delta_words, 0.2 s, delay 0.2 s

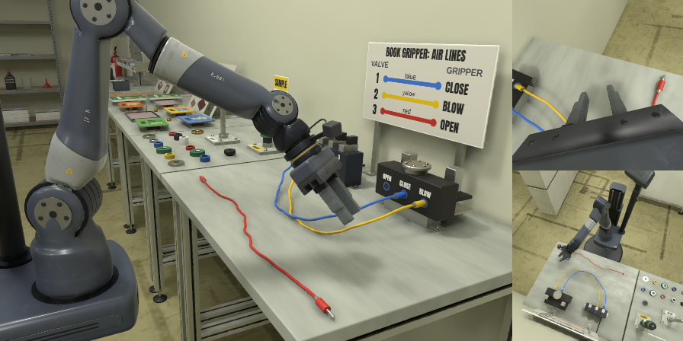R 169 303 712, 60 74 -30, -46 2 -89, 36. Base. Camera 411, 0 30 95, 100 0 0

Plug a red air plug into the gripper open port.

R left 59 down 27 near 83 cw 20 tipleft 1 B500500500
